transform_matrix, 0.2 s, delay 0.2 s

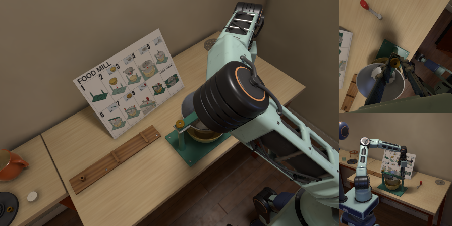R 474 -149 207, 0 0 -100, -76 -65 0, 29. Base. Camera 164 343 850, 48 -31 -82, -64 -76 -8
matrix: 0.648 -0.761 -0.004 0.474 -0.761 -0.648 0.001 -0.149 -0.004 0.003 -1.000 0.207; gripper: 0.029
base: 0.000 0.000 0.000

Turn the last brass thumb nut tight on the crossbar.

matrix: 0.620 -0.785 -0.009 0.473 -0.785 -0.620 0.002 -0.149 -0.007 0.006 -1.000 0.205; gripper: 0.042
